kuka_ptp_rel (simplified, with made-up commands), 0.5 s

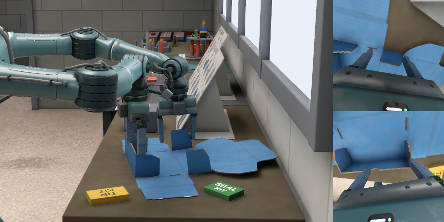R joints 84 22 -88 92 -94 89 -116, 463 -46 879, 0 3 -100, 10 -99 -4, 110. L joints 91 9 -107 47 -79 77 -54, 611 98 846, 3 0 -100, 100 -2 3, 84. Torso joints 338. Base. Camera 253 -1442 1305, 20 95 -23, 98 -21 0

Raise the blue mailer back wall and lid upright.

R: PTP_REL {A1 0.06, A2 0.00, A3 0.04, A4 -0.03, A5 0.07, A6 0.06, A7 -0.03}
R: GRIP(110.0)
L: PTP_REL {A1 4.81, A2 6.11, A3 -1.13, A4 14.94, A5 0.57, A6 -0.17, A7 8.01}
L: GRIP(83.8)
